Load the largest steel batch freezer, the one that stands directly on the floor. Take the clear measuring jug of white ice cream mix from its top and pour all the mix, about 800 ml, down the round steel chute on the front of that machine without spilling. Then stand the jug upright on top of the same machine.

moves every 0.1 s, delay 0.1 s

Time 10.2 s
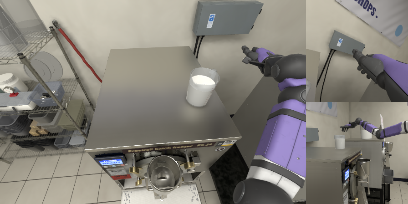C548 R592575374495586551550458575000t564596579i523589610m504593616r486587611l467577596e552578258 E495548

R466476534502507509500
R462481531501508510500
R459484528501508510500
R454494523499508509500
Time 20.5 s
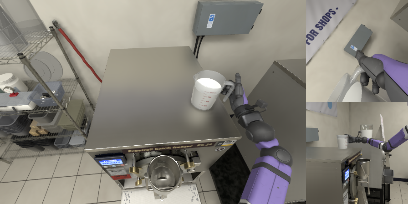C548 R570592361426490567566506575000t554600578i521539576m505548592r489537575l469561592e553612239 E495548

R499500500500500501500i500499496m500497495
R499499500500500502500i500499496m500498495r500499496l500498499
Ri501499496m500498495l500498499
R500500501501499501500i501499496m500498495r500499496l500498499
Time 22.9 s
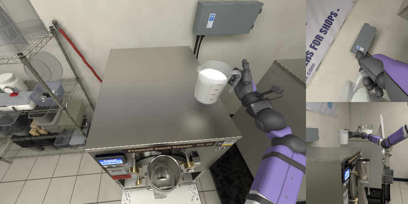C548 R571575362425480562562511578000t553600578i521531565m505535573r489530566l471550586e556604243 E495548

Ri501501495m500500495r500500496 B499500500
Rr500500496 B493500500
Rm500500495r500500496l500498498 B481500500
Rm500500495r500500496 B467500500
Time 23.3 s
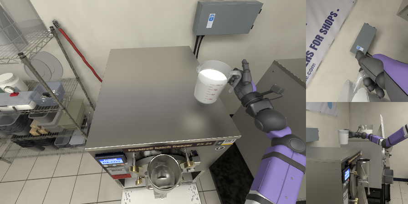C548 R568579365425479562561511578000t553600578i520531563m505533571r489529563l472549584e554607245 E495548

Rr500500496 B456500500
Rm500500495r500500496l500499498 B447500500
Rr500500496l500499498 B441500500
Rm500500495l500499498 B437500500
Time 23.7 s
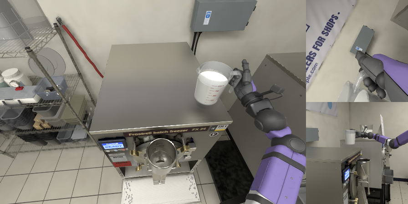C547 R572574357425479563562511577000t553600578i520530563m505532568r489528560l471547582e556602241 E495548

Rm500500495r500501496l500499498 B438500501
R500497501r500501496 B442500501
Rm500500495l500499498 B449500500
Rm500501495r500501496 B458500500
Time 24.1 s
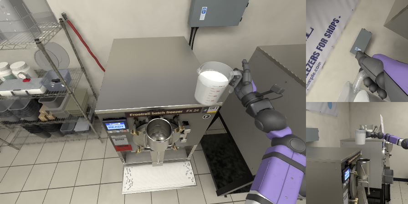C547 R571576362425479562562511578000t553600578i520530562m505530566r489527558l471546580e557604245 E495548

Rm500501495l500499498 B469500500
Rm500501495r500501496 B482500500
Rl500499498
Rm500501495r500501496
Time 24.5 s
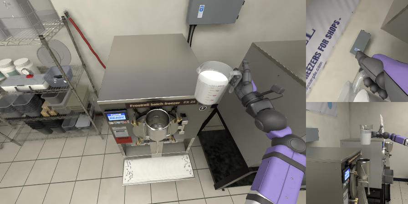C549 R572577359425480562562511578000t553600578i520530562m505529562r489526557l471546578e558605240 E495548

Rl500499498
Rm501501495
Rr499501496l500499498
Rm500501495
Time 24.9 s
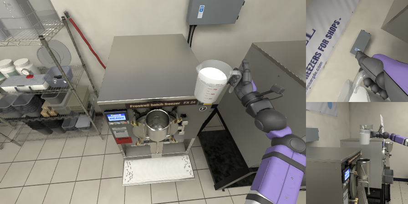C549 R572577360425479563562511578000t553600578i520530563m505528560r489526556l471545576e557605241 E495548

Rm500501495l500499498
Rr500501496
Rl500499498
hold
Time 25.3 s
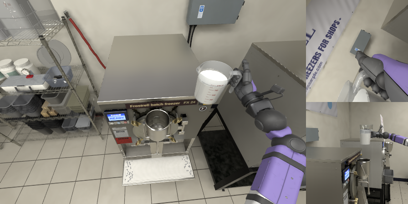C549 R572577360425479563562511578000t553600578i520530562m505527557r489525554l471544575e557605241 E495548

Rr500501496
R499498500
R497498500l500499498
R494498499r500501496
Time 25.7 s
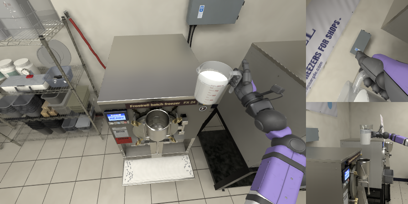C549 R571577360425480563562511578000t553600578i520530562m505527557r489525553l471544574e557606240 E495548

R489498497
R484501493499499502500
R478505491499498502500r500501496
R474509489500498503500
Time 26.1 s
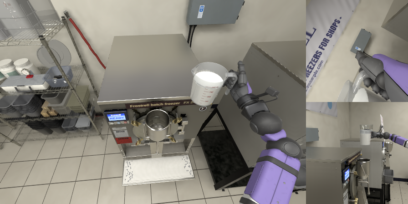C549 R564579357424480562561511578000t553600578i520530562m505527557r489525552l471543574e553613238 E495548

R471515487500497503500
R471522486500496501500
R473526487500497497500
R477525490500497493500
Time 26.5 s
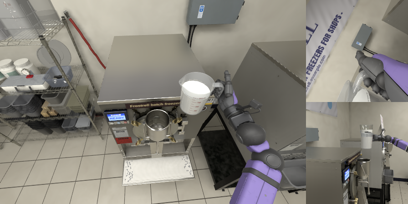C549 R552588351421480559558509581000t553600578i520530562m505527557r489525551l471543574e545624233 E495548

R482519494499498490500
R487514497499499489500
R490514499498500489500r500501496
R493513500498500491500
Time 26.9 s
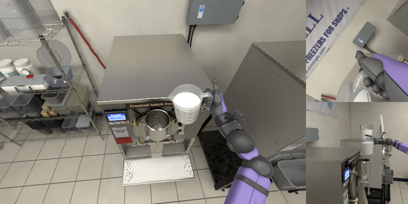C549 R545597349418495557557500582000t553600578i520530562m505527557r489525551l471543574e543628230 E495548

R495513500499499494500
R497512500499499497500
R499508500498500499500
R499503500
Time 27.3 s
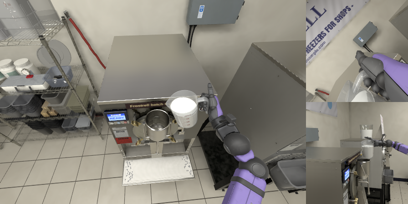C549 R544603348418501557557496582000t553600578i520530562m505527557r489525550l471543574e542629229 E495548

hold
hold
R501497501
hold
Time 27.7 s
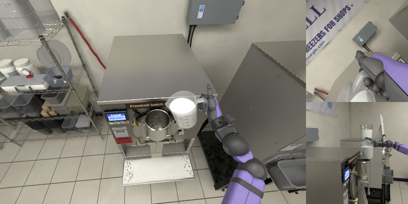C549 R543604348418501557557496582000t553600578i520530562m505527557r489525550l471543574e541629229 E495548

hold
hold
R500497502
hold
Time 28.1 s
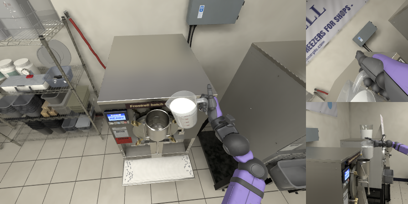C549 R544604348418501557557496582000t553600578i520530562m505527557r489525550l471543574e541629229 E495548

R501497501500500500500
hold
R501498501499500501500
R500498501
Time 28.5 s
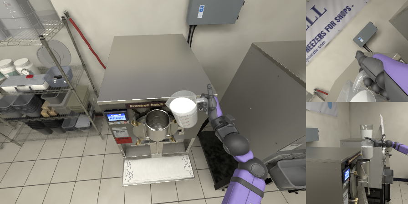C549 R544603349418502557557495582000t553600578i520530562m505527557r489525550l471543574e542629229 E495548

hold
hold
R499499500497501498500
R498500499496502495500
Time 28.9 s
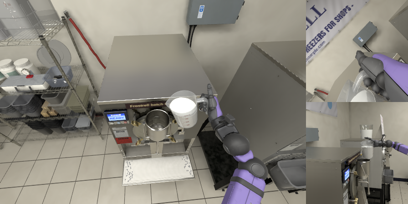C549 R544604348418503557557496582000t553600578i520530562m505527557r489525550l471543574e541629229 E495548

R496501499496502492500
R495502499496501490500
R494502500496501490500
R494502501497500490500
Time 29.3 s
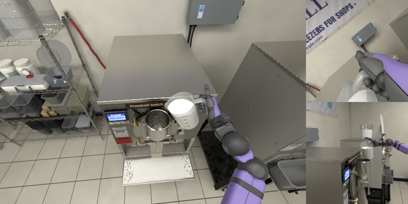C549 R542605348421516559558491581000t553600578i520530563m505527557r489525550l471543574e541629229 E495548

R494501501498500491500
R496498501499500492500
R496497501499499492500
R497496502499499492500
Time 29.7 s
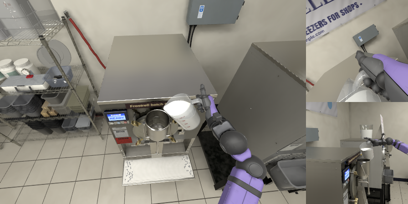C549 R540607348424528558556485581000t553600578i520530563m505527557r489525549l471543574e540630230 E495548

R497495502500499492500l500499498
R496496501500499492500
R495496501500500492500
R495497501499500492500
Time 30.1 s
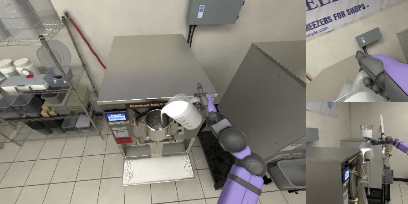C549 R538607348427536558553477582000t553600578i520530563m505527557r489525549l471542573e539629231 E495548

R495496501499499492500
R495494501500499491500
R494494502500499491500
R494494502500499491500
